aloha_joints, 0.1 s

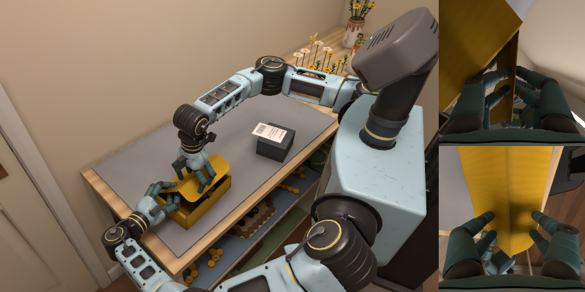R joints 92 8 -90 83 -90 90 89, 461 40 156, 3 -1 -100, -97 25 -3, 59, tips 19 -35 131, 19 39 131, -19 40 131, -19 -35 131. L joints 49 36 -61 63 -32 73 -58, 519 75 120, -10 -99 -9, 68 -14 72, 0, tips 19 9 128, 19 -6 127, -19 -9 129, -19 7 128. Torso joints 677. Base. Camera 148 548 846, 30 -66 -69, -91 -42 0
[0.853, 0.628, -1.057, 1.095, -0.561, 1.282, -1.008, 0.00, 0.019, 0.009, 0.128, 0.019, -0.006, 0.127, -0.019, -0.009, 0.129, -0.019, 0.007, 0.128, 1.607, 0.138, -1.576, 1.444, -1.568, 1.572, 1.557, 0.52, 0.019, -0.035, 0.131, 0.019, 0.039, 0.131, -0.019, 0.040, 0.131, -0.019, -0.035, 0.131, 0.677, 0.000, 0.000, 0.000]

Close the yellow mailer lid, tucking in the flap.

[0.849, 0.627, -1.053, 1.095, -0.555, 1.280, -1.010, 0.00, 0.019, -0.012, 0.117, 0.019, 0.029, 0.092, -0.019, 0.026, 0.103, -0.019, -0.024, 0.106, 1.563, 0.139, -1.585, 1.336, -1.551, 1.559, 1.449, 0.50, 0.019, -0.036, 0.131, 0.019, 0.036, 0.131, -0.019, 0.040, 0.131, -0.019, -0.035, 0.131, 0.677, 0.000, 0.000, 0.000]
